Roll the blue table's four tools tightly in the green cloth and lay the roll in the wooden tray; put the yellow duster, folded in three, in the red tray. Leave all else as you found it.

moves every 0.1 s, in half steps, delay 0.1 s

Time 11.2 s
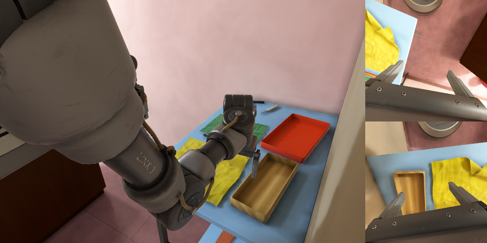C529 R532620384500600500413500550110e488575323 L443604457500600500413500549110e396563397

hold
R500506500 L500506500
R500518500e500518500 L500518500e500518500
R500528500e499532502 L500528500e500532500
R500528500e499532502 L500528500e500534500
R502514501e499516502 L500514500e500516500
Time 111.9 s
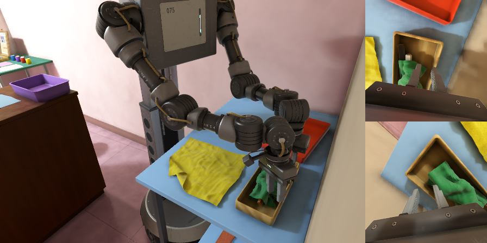C529 R562637372504599491486510599036e493580415 L584638405504600497578495438026e562587480

R499508506511584497500 L483506482504500505500
R500508504510584495500 L484506483504500505500
R500506504510584495500 L488504485504500505500
R500506504509572494500 L490504489502500504500
R501502503505540496500
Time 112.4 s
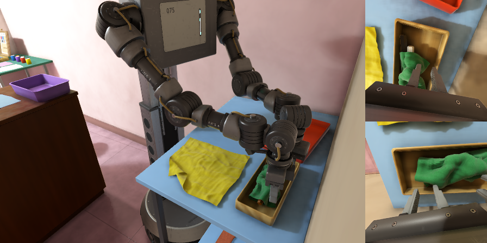C529 R562639373503600498553500585036e495580418 L581639401500600501578501437026e562583475

R500500500501514498500
hold
R500500500
L500500500
hold
R501500498 L501500498
hold
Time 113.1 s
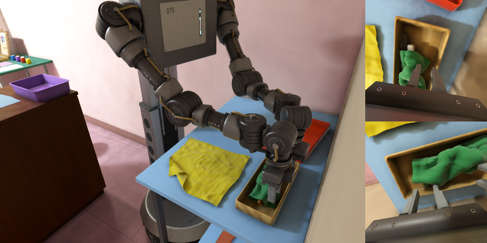C529 R562639373505600499563498578036e496580419 L580640401499600501578501437026e562583475

hold
hold
R498512499500500500494 L500512500500500500494
R498524499 L502524501
R498532499 L504530500
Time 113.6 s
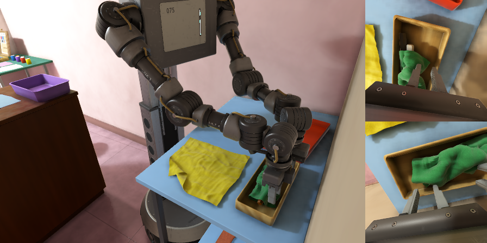C529 R562641373504600499563498578036e496580419 L580641401499600501578501437026e563582474

R498532499 L503530499
R498532499 L502528501
R497530501 L500528500
R499528502 L500528500
R502524501500500500493 L499524502500500500495
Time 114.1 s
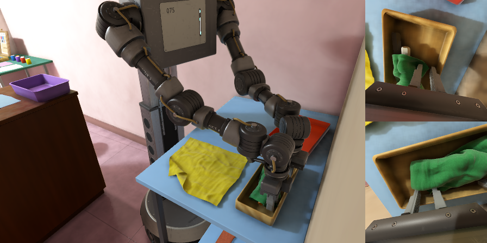C529 R561649373505600499563498578030e497579418 L581649401499600501578501437020e565581474

R502518504 L498518503
R502518504499500502492 L498518503500500500490
R504518505 L498518503
R504516505501500503494 L498518503500500500497
R505518508 L498518503
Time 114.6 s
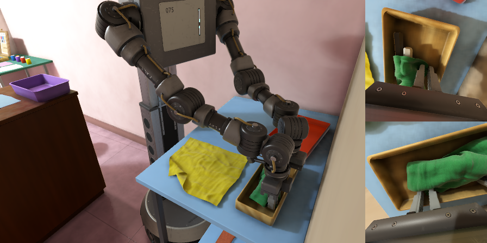C529 R563650374505600498562498578008e498577418 L580649401500600500578500437004e565582474

R504518505499500502495 L498518503502500501495
R503518507
R502518504
R502518504502500501500
hold
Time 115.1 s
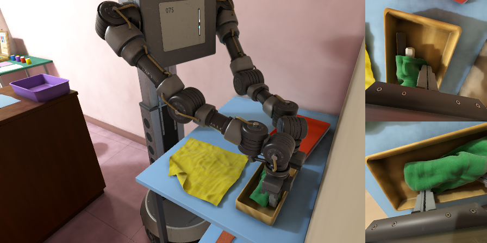C529 R563650375505600498562499578002e499577418 L580650402500600500578500437000e564582474

hold
R501514503 L499508502
R501512503 L501498503500500500532
R501510503 L502488501
R501508503 L502480501
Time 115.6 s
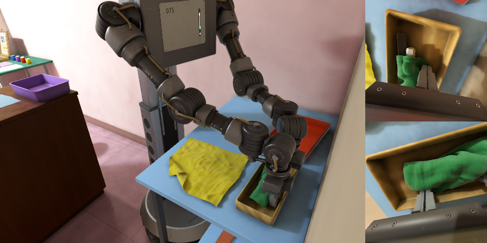C529 R563650375504600499562498578002e498577418 L580649402500600500578500437000e564583475

R501506503 L500476500
R501504503 L501476498
R499502502 L502476497
R499502502 L501480498
L500488500
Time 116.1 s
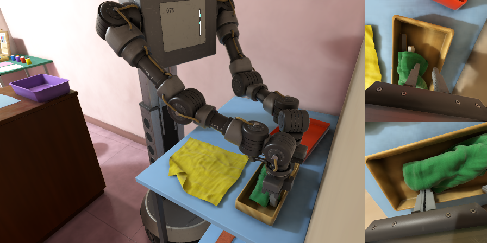C529 R563649375504600499562498578002e498578419 L580643402500600500578500437032e563584476

hold
hold
hold
R498498499501500498500 L500500500502462501510
R495494497504500498500 L500498500502424501500
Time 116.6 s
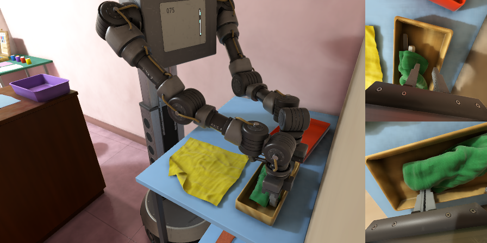C529 R563649375505600499563498578002e498578419 L580642402500600500580500439032e562584476

R493492493505500496500 L497498501500408500500
R493492493506500494500 L497496501500406500500
R493494493506498494500 L497498501500406500500
R494494494503498495500 L499498502500408500500
L499500502500408500500
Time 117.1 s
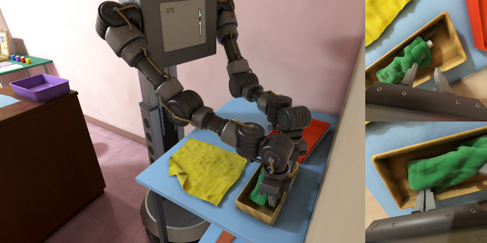C529 R562647373509600503562492578002e496579419 L579641402499600500598501519042e559585477

L499500502500414500500
L500508500500446500500
L500518500
L500524500
L500526500
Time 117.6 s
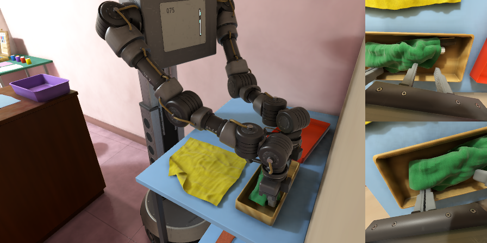C529 R561647373510599503562491578002e496580419 L579644402499600499577501564042e558585476

L500526500e503504502
L498526499e505504503
L499524502
L500518500498500499489
L497512498
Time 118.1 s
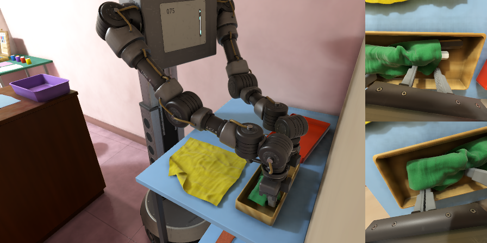C529 R562647373510599503562492578002e496581419 L579650402499600499577501564042e558586476

L495510497500500500479
L493510493
L491510492503500499490
L490510494501500498490
L492510498501500498490e506498499
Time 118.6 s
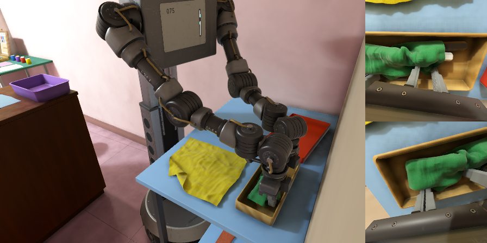C529 R561647373510599503562492578002e496581419 L577650400499600499577502564023e558585475

L496510500501500498490e509498501
L497510501502500501490
R501500498 L498512503502500501493
L496512502502500501495
hold
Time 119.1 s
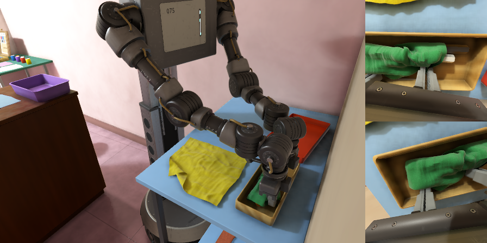C529 R561647373510599503562492578002e496580419 L577649399499600499577501564005e559584474

hold
L498512503500500500500
hold
L498512503500500500490
hold
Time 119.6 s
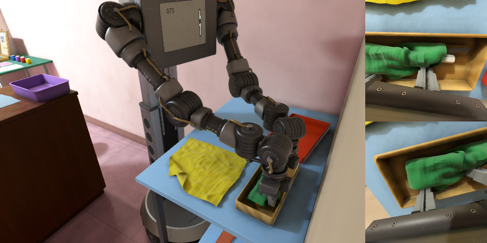C529 R561647373510599503562492578002e496580419 L577649399499600498577502564004e559584475

hold
hold
R501502498
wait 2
R501490498 L498498503
R498480499 L500484504
R494472501499494502500 L502472504501506498500
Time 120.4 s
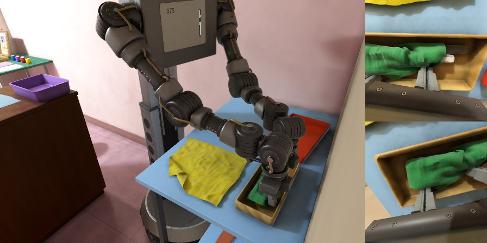C529 R561645373510599503562491578002e495581419 L577648400499600499577502564004e558585476

R492468502497486501500 L505464508499512497500
R489468503493474500500 L504460512499522494500
R486470503490466501500 L503462514498530492500
R485472502489460503500 L502464515496534491500
R483472504489460503500 L502466515496534491500
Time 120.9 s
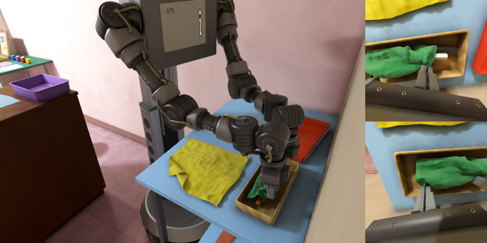C529 R559637373509600499544497590002e492584420 L578639402504600497587498549004e559588479

R482474506489462503500 L504468517498532492500
R485478505490468501500 L502472515500528493500
R492488502494480501500 L501482510499518494500
hold
hold
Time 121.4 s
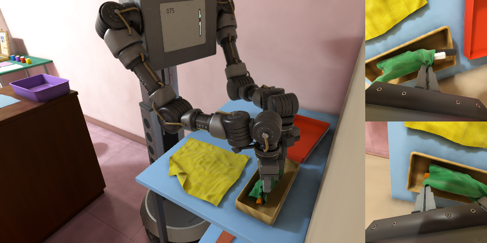C529 R555632374508599493519505598002e488588422 L578632406509599493596493528004e558591484

R500500500 L500500500502500501500
hold
hold
hold
hold
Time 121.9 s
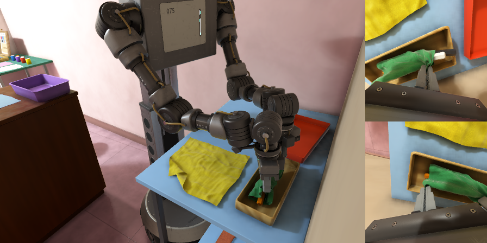C529 R555632374508599494519505598002e488588422 L578633406508599494596494528004e558591484

hold
hold
R499498502
hold
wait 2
L500512500
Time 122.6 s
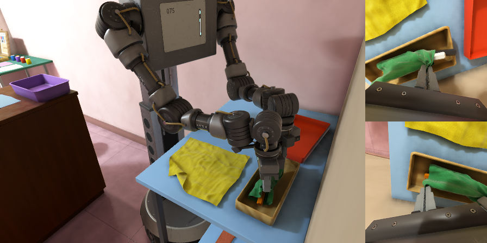C529 R555632374508599494519505598002e488588422 L578633406508599494596494528004e558591484

L502524501
L502532501
L502534501
L502536501
L503534502
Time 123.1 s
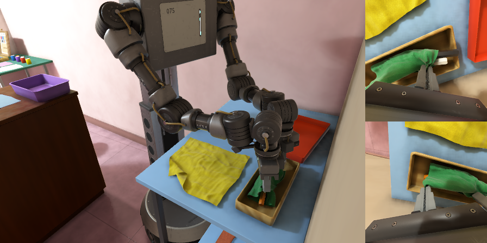C529 R555632374508599494519505598002e488588422 L578639406508599494596494528004e559591484

L502530501
L502526501
L502516501e511496497
Le515494495
Le517492492
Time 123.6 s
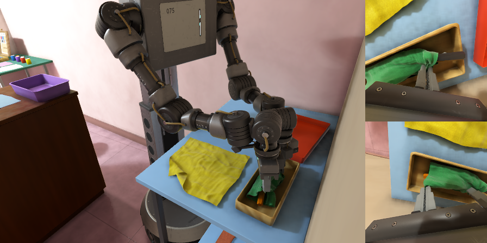C529 R555632375508599494519505598002e488588422 L579645406509599493596493528004e562591484

Le518488490
Le522486488
Le525482487
L499510502e528480485
Le529476483
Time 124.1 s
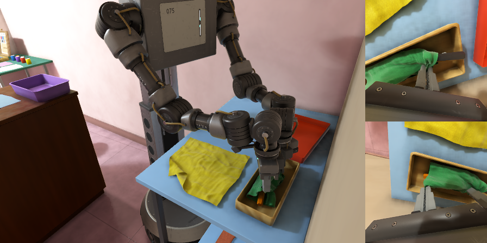C529 R555632374508599494519505598002e488588422 L579645405509599493596493528004e567587481

Le532476482
Le535472482
Le537470483
Le537468483
Le536468484
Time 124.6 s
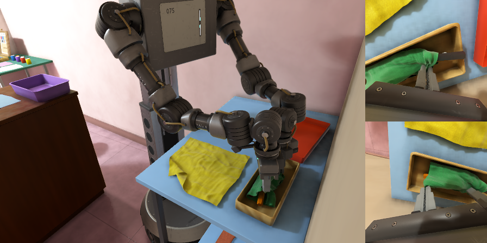C529 R555632374508599494519505598002e488588422 L579645405509599493596493528004e573581476

Le533466485
Le538458481
Le534462483
Le527466486
Le525466487
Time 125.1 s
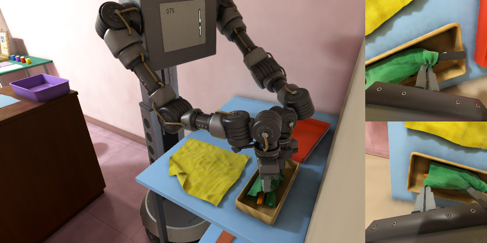C529 R555632374508599494519505598002e488588422 L579645405509599493596493528004e581572472

Le527458483
Le534444476
Le539428470
Le543410461
Le546398456
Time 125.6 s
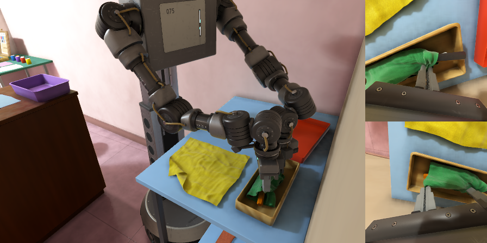C529 R555632374508599494519505598002e488588422 L578645405508599493596494529004e583568470

L509512512504500500516e540406461
L513510517e524442480
Le509480494
hold
hold
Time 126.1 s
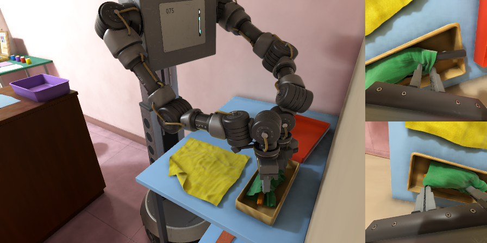C529 R555632374508599494519505598002e488588422 L579645405508599493596494528020e589555464

hold
hold
hold
hold
L502500504
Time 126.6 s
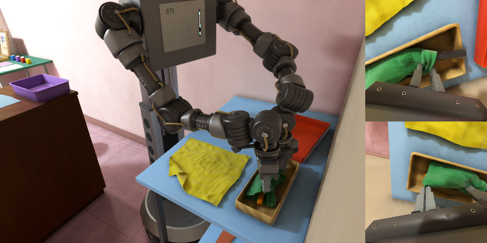C529 R555632374508599494519505598002e488588422 L579645405508599493596494528020e589555464

R501502498 L502486504
L502474504501506498500
L502462504501514498500
L503460507503526499500
L504462509506538501500e520466498
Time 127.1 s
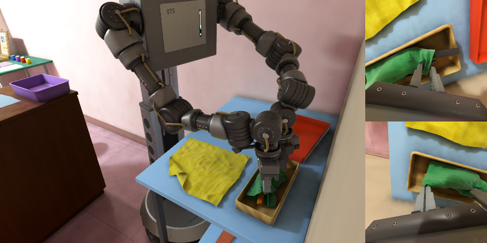C529 R555632374508599494519505598002e488588422 L579639407508599494597493521020e593551465

L504468509506540501500e519460495
L505472508504534500500e518460494
L503484507503520502500e513474498
L501492503502508501500
hold
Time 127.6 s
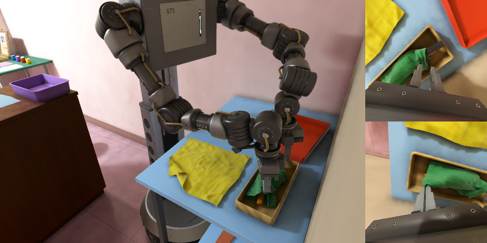C529 R555632374508599494519505598002e488588422 L580632409505600496600494494020e597544464

hold
hold
hold
hold
hold
hold
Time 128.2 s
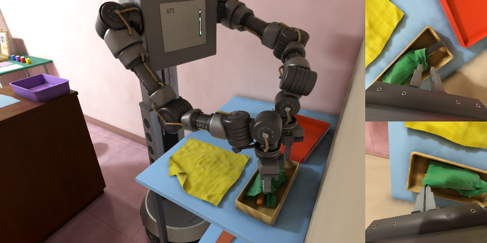C529 R555632374508599494519505598002e488588422 L580632408506600496600494494020e597544464

R497490505488486497500 L507492507493512496530e523488512
R496482510477472495500 L517484515487522490500e546476528
R495478516473464498500 L523478524482530487500e555476536
R495476516473464502500e458522500 L524476526481532486500
R496476514475464503500e459518494 L525480527481534486500
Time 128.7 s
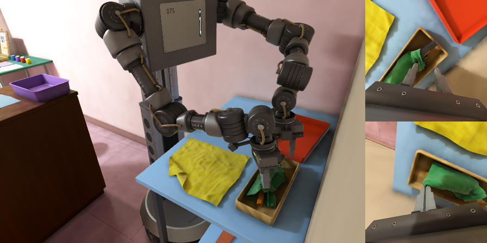C529 R555629376512598482503518598002e483592423 L583629411511599487597487481047e604540469

R494478513476464504500 L524480526481534486500
R494476513475464506500 L523482528481534486500e551502562
R494476513478464505500 L522484530482534484500
R501472514485464502500 L522486530480534483500
R506470513490464501500 L522484530479534485500
